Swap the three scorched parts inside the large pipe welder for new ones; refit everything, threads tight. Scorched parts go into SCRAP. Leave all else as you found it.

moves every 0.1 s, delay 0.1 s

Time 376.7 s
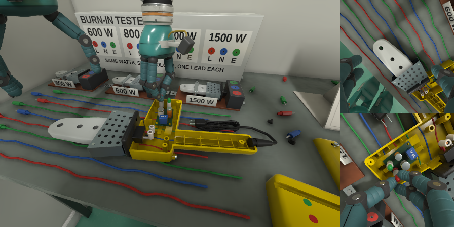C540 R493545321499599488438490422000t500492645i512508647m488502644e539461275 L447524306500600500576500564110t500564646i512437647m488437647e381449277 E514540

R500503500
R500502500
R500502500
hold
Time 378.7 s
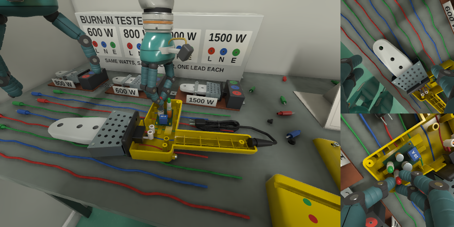C540 R493548321499599488438490422003t500488645i512512647m488505644e539463275 L447524306500600500576500564110t500564646i512437647m488437647e381449278 E514540

Ri500501500
hold
hold
hold
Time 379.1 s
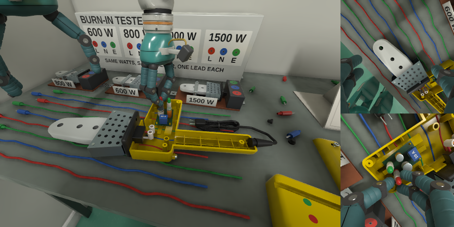C540 R493548321499599488438490422005t500488645i512513647m488506644e539463275 L447524306500600500576500564110t500564646i512437647m488437647e381449277 E514540

hold
hold
R500496500i500499500
R500491500
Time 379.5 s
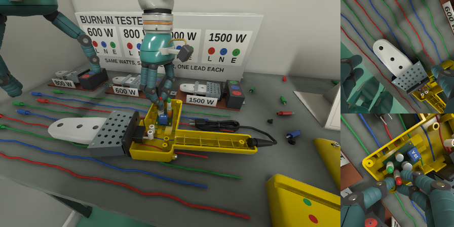C540 R493548321499599488438490422005t500488645i512513647m488506644e539463275 L447524306500600500576500564110t500564646i512437647m488437647e381449277 E514540

R500489500i500499500m500502501
R500491499i500501500m500504502
R499493497t500499501i500501500m500505502
R497495495
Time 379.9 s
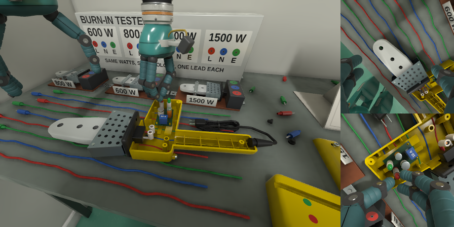C540 R493544321499599488438490422006t500488645i512512647m488508645e540459275 L447524306500600500576500564110t500564646i512437647m488437647e381449277 E514540

R496496494501500500500m500503501
R496497493
R497499495501500500500
R498502497
